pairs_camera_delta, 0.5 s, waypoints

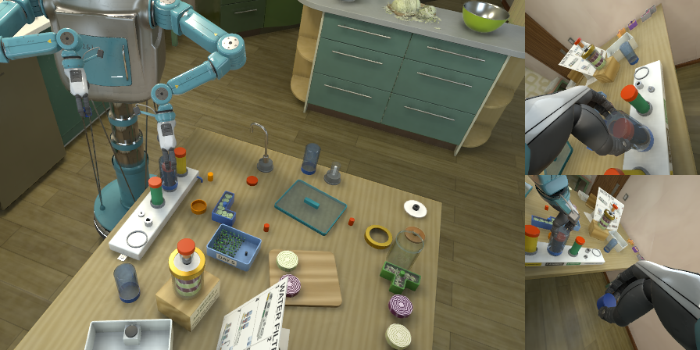R -588 -218 1401, -9 72 69, 27 69 -68, 22, tips 15 25 124, 21 63 125, 5 63 125. L -323 -49 1425, -9 72 69, -36 -67 65, 51, tips 16 -12 124, 21 -79 126, 4 -78 125. Base. Camera 1146, 9 -72 -69

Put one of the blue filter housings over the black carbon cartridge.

R: position x=+0 y=+0 z=+0 grip=-15 thumb thumb_x=+2 thumb_y=+15 thumb_z=-4 index index_x=-1 index_y=-11 index_z=-4 middle middle_x=+0 middle_y=-4 middle_z=-1 | L: position x=+0 y=+7 z=+7 rotation rx=-0.6 ry=+8.3 rz=+7.9 grip=-15 thumb thumb_x=+2 thumb_y=-28 thumb_z=-5 index index_x=-1 index_y=+18 index_z=-3 middle middle_x=+0 middle_y=+10 middle_z=-2 | base forward=+0 left=+0 turn_left=+0.0
